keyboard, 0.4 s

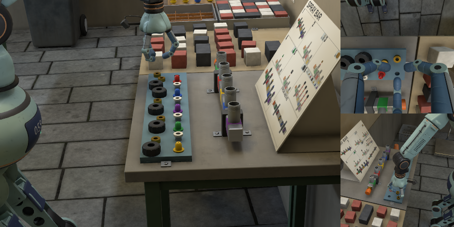R -65 572 1670, 1 100 0, 50 -1 86, 32, tips 0 -24 133, 21 12 133, -20 12 133. Base. Camera 647, -2 41 91, 100 4 0

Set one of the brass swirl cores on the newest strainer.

> a2 f10
